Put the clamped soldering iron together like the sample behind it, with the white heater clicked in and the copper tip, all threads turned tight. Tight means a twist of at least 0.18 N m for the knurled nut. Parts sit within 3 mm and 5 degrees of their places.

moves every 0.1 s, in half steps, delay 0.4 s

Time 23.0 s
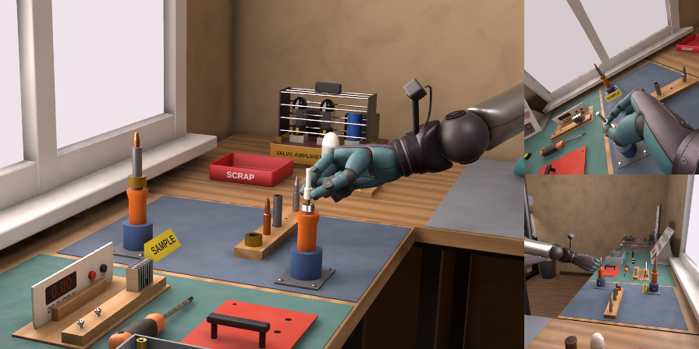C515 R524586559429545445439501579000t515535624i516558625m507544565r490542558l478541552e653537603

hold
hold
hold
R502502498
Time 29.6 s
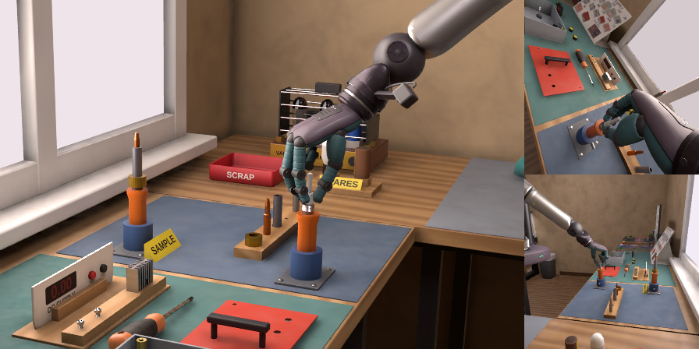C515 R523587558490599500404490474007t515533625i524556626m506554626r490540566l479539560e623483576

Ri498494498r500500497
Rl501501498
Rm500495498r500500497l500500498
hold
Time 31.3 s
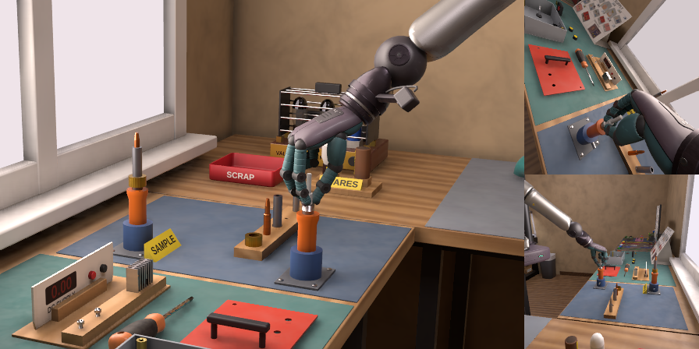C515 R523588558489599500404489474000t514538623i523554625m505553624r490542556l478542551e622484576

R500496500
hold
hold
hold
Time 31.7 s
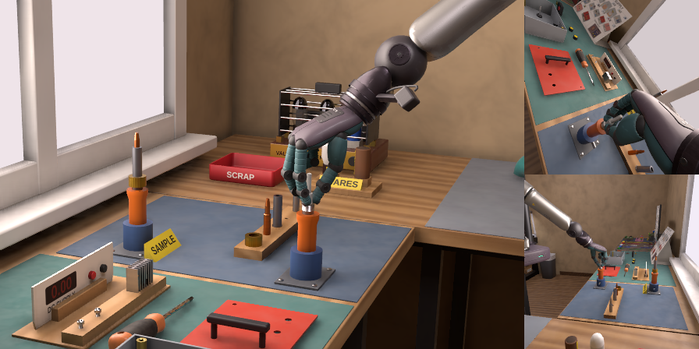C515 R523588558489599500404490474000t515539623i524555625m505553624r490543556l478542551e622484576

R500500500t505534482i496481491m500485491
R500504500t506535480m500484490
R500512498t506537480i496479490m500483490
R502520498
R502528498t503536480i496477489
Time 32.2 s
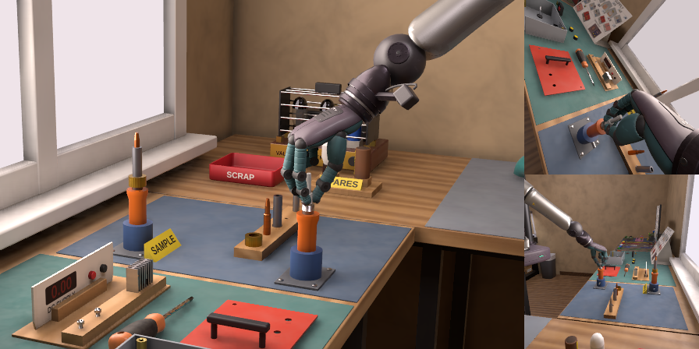C515 R523587558490599500404490474000t515539623i524555625m505553624r490543556l478542551e623483576

R502534498
R500536498
hold
R498520498502500498500
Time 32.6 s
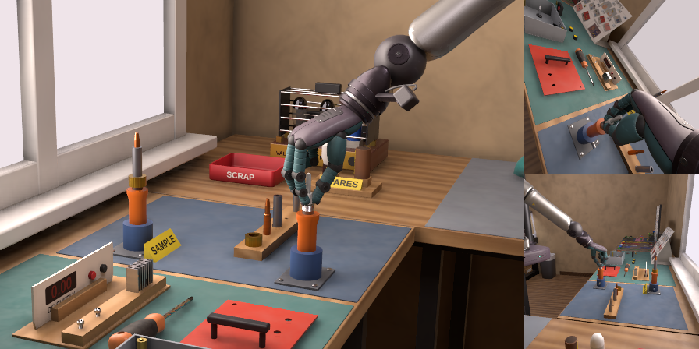C515 R523588558489599500404490474000t517539623i522556626m505550623r490543556l478542551e622484576

R498508498
R498500498
R498492498
R497492496500500500500
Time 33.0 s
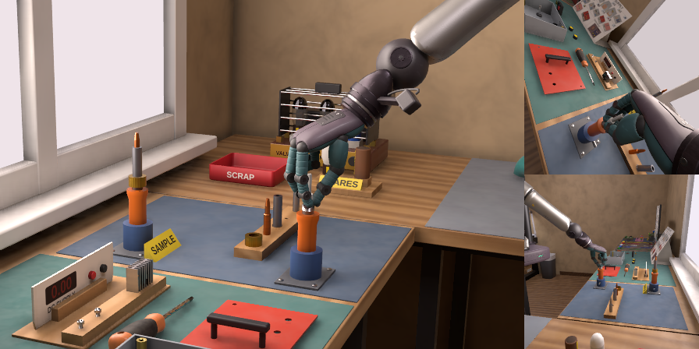C515 R524589558489599500404489475000t517541622i525554625m505547621r490543556l478542551e622484577

hold
hold
hold
R502498498500500500500
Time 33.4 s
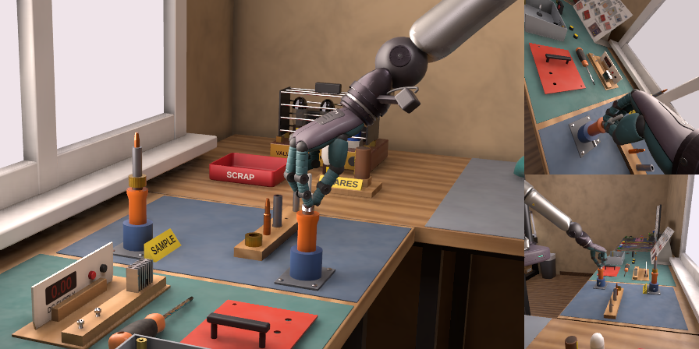C515 R524588558490599500404490475000t517541622i525554625m505548622r490543556l478542551e622483576

hold
hold
hold
R502498500
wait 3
Rt503531483i494480490m500487491
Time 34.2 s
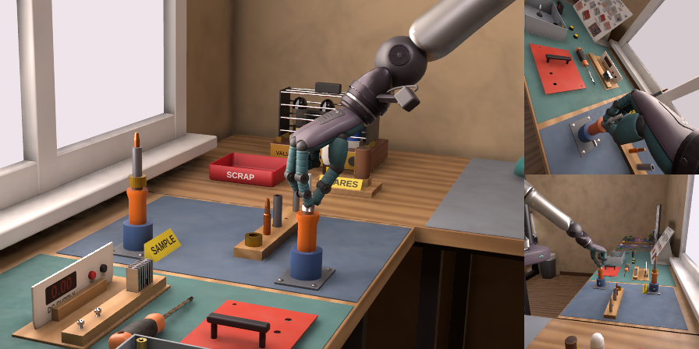C515 R524588558490600500404491475000t517542622i525555626m505548622r490543556l478542551e623483576

Rt501516493i497490496m500494496
Rt500499500i500501500m500500501
Rt500498500i500502500m500502500
Rt500496500i500504500m500504500
R502500498t499494500i500505499m500508500r500498502l500499502
Rt498492501i498505499m501511501r500498504l501498503
Rt498495501i498504499m502512502r500498507l501498506
Rt498496502i498503500m502512503r500500505l500500504
R500484498t499494501i499505500m502512502r500500503l500500503
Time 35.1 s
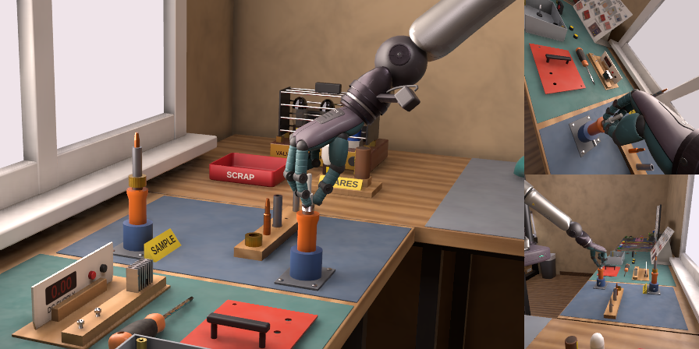C515 R524588558490600500404491475000t518539623i526558626m505551623r490543556l478542551e623483576

R498462498500500502500m500505501r500500502l500500502
R495434505m500501500r500500502
R492412517m499497499r500500502
R486424542l501500501
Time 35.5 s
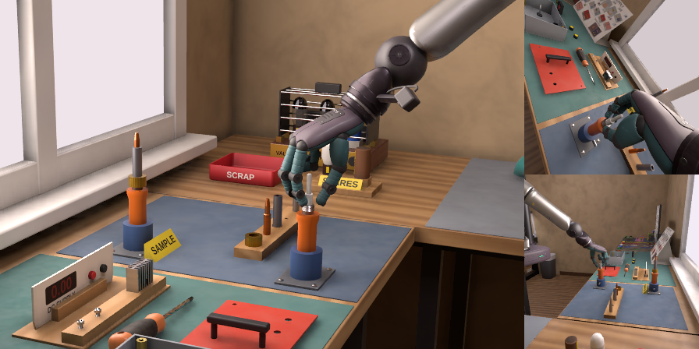C515 R524588558490600500404491475016t516532624i524563625m506563624r490541562l478540556e623483576

R476460574m500499500r500499501
R467500597502500498500i500499500r500499501
R463528612l500499501
R461540614
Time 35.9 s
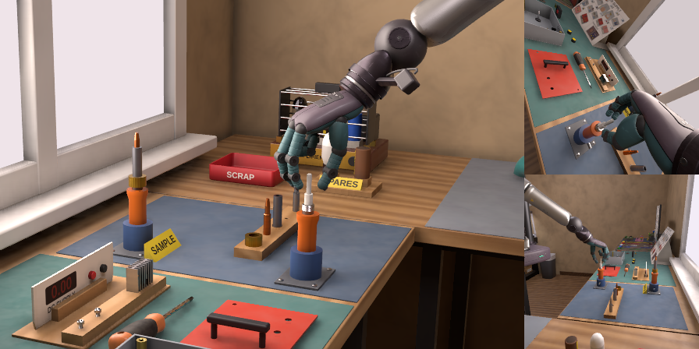C515 R523580558489599500404490475025t515527624i523567625m506568625r490541564l478540558e626480573

R461544614
R465552610
R466562604502500500500
R475568582
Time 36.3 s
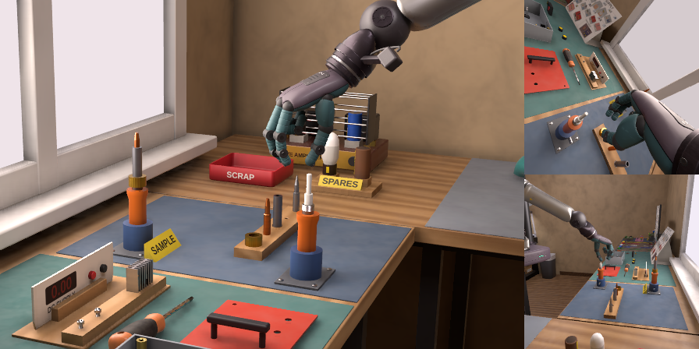C515 R518577572490600501404491475025t515527624i523567625m506567625r490540566l479539559e626485579

R483564555
R492548527
R498528512
hold
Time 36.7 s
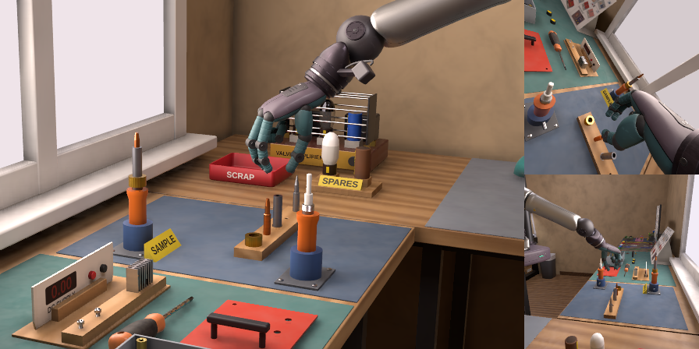C515 R512585590491600501404491474025t515527624i523566625m506567625r490540566l478539560e622498588

hold
hold
R502502498t500501500m500499500
R500520498t500504500i500497500m500495500
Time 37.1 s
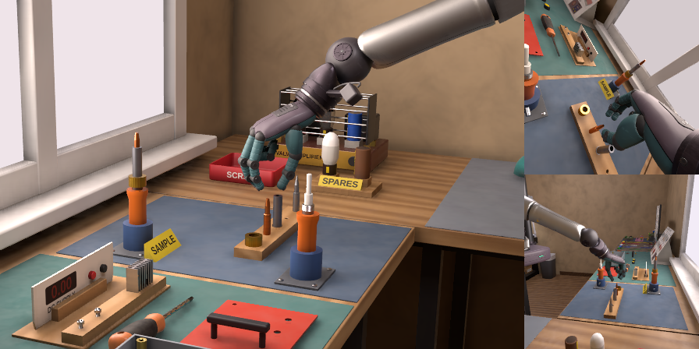C515 R509594597491600501404492474025t515527624i523566625m506567625r490540566l478539560e618506592

R500542498500500498500
R498564498t500504500i500497500m500496500
R500572498t500501500i500501500m500499500
R500562498t500506499i500498500m500497499r500500499l500500499
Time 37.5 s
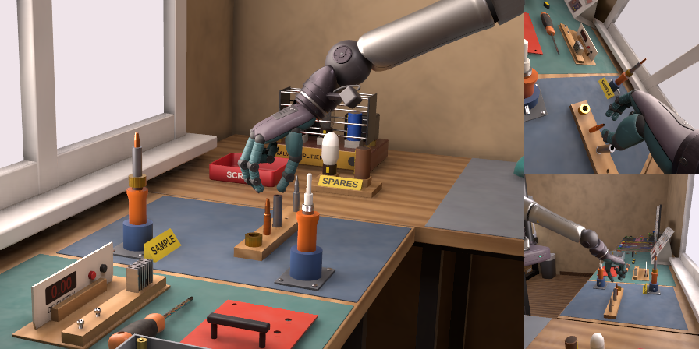C515 R509594597491600502404491475024t515527624i523566625m506567625r490540566l478539560e618506592

R502546500t500502499i501500500m500498499r500500501l501500500
R502526500t501508498i500496499m500496498r500500499l501501498
Rt500499500i500501500m500500501r500500501l501500500
Rt500505499i499498500m500498500r500500499l500500499
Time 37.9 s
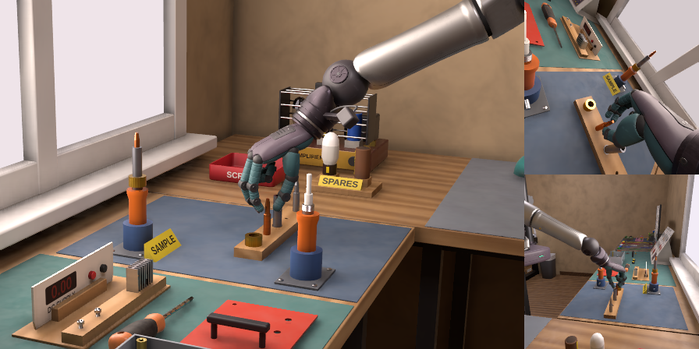C515 R509604597492600501404492474017t515531624i523564625m506562625r490540566l478539560e616511594

R502500498t501510497i499495499m500496499r500500497l500500498
Rt501513496i499493498m499493497
Rt501509498m500495498r500500497l501501497
Rr500500497
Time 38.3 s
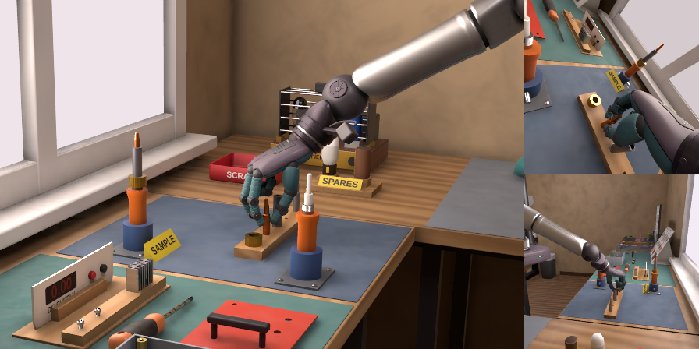C515 R509609597492600501404492475010t516536623i523562625m506560625r490540566l479539559e615515595

Rt500508497l501501498
Rt501510497i500494499m500495499r500500497l500500498
Rt501510496m499495498l500500498
Rt501511496r500501497l500500498
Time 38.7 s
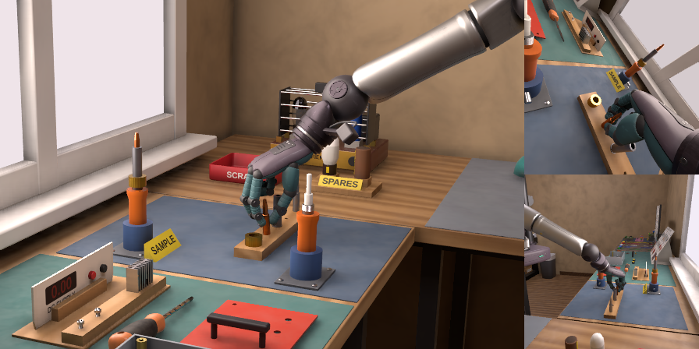C515 R509609597492600502404492475004t516539623i523560624m506557624r490540562l479540556e615515595

Rt501512496i499493498m499494498l500501498
hold
Ri498492497r500501498l500501499
R500492500t501512496i498490497l500501499
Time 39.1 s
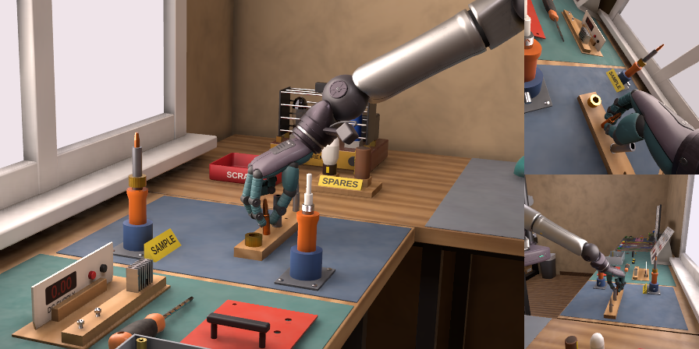C515 R509609597492600502404492475003t516540623i524559625m506556624r490540559l479540553e615515595

R500478500
R500454500t501513495r499502499
R502426498
R505402495i497489496
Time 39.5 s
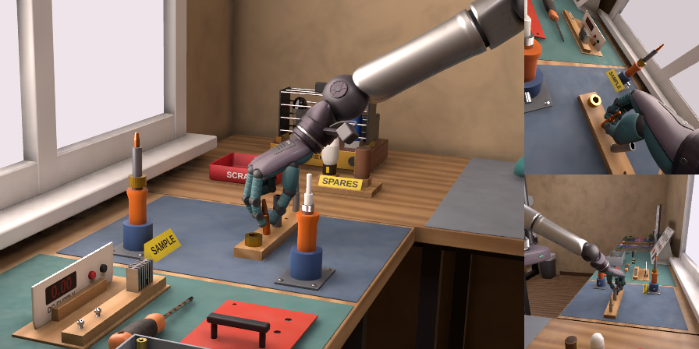C515 R509609597492600502404492475001t516541623i524560625m505553623r490541557l478541552e615515595

R507384489
R511376474
R516376457
R524388436
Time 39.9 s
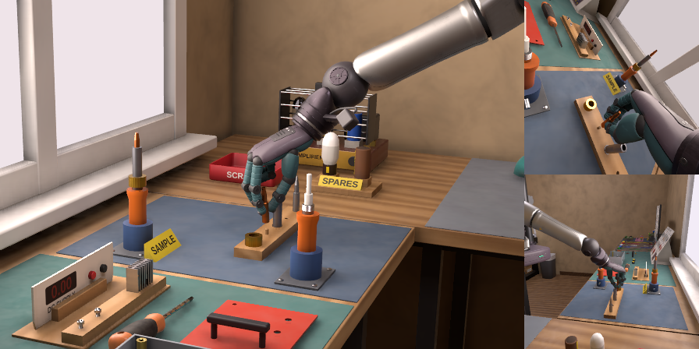C515 R509601597492600502404492474000t515542623i525560626m505553624r490543556l478542551e616511594

R533408415
R540430396500498500500
R545450383
R546464379
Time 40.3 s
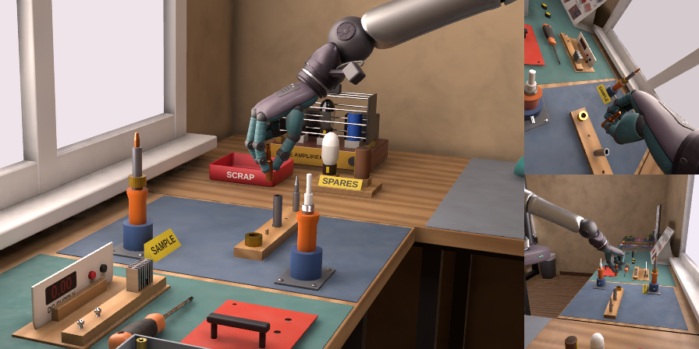C515 R510582593491600502404492475000t515541623i524560626m505553624r490543556l478542551e620499588

R546474377i498487495m501498499
R542486391
R535504414
R523512444
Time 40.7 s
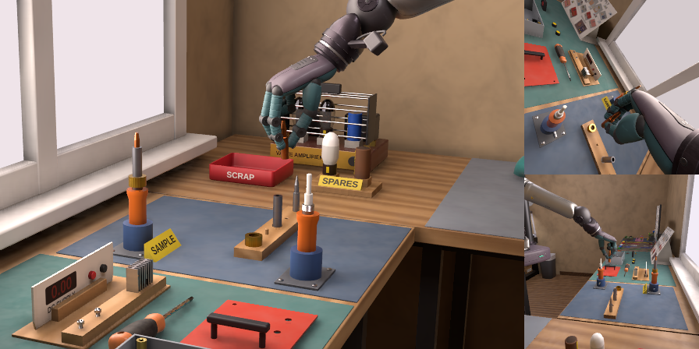C515 R516571577491600502404492474000t515541623i524560626m505553624r490543556l478542551e626486579

R512512470
hold
hold
Rt502513495i496487495m500498500
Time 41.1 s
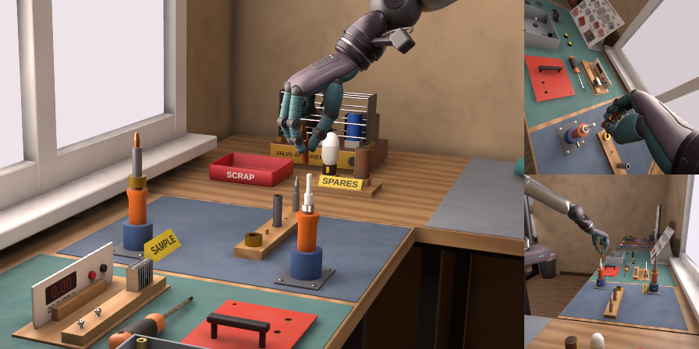C515 R522569560491600502404492474000t515541623i525559625m506553624r490543556l478542551e629476569

hold
R504498501498500500500
R507500505489500508500
R512504511478500513500
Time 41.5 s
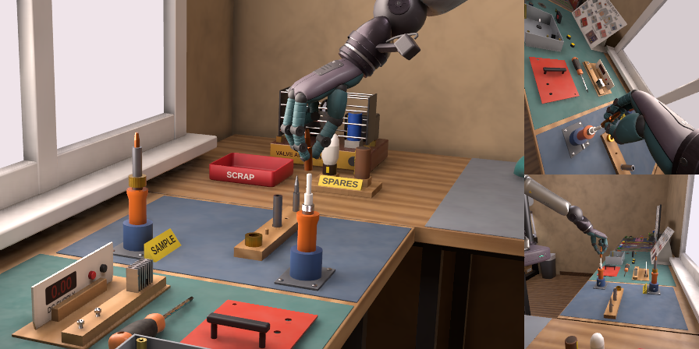C515 R523571558492600502404492474000t515541623i525559625m506553624r490543556l478542551e629475568

R512506511478500515500
R507508509
R504510501
R502512498
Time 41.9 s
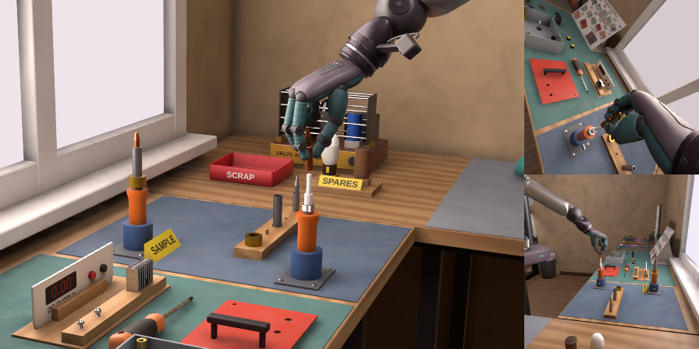C515 R523571558490600499404490474000t515541623i524560625m506553624r490543556l478542551e630476569

R502514498
R502514500
R502514500
R502514500
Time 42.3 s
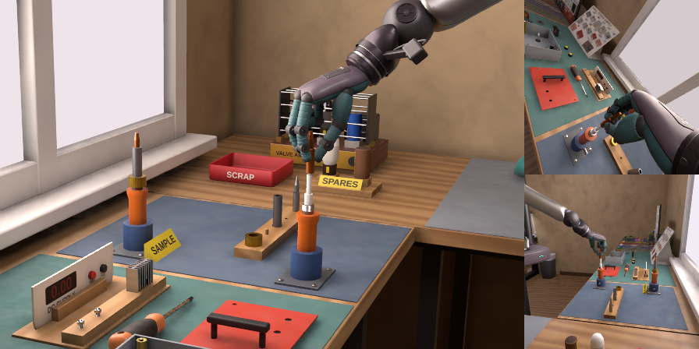C515 R524572559484598491405483475000t515541623i524560625m506553624r490543556l478542551e635483578

R502514500
R502516500t503513495m500499500
R504516499
R504514499
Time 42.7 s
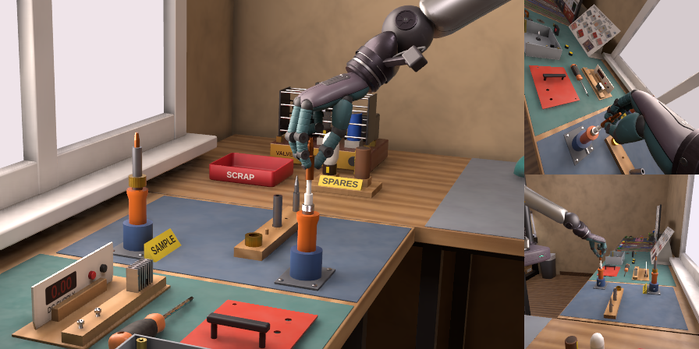C515 R524575559484598491405483475000t515541623i524560625m506553624r490543556l478542551e634485579

R502514500
R502514500
R502512500t502511496i498488496m501500500
R502508500t502508497i498490496m500501500
